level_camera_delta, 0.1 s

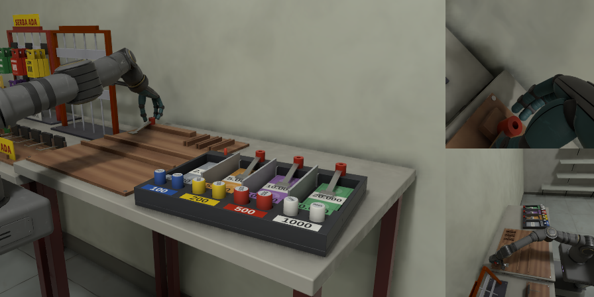R -239 285 1307, 1 100 0, 61 -1 79, 34, tips 13 16 105, 18 63 105, 3 63 105. Base. Camera 324, 0 29 96, 100 1 0

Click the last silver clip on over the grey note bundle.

R500500500500500500490t500507501i501497501m500497501 B500500500
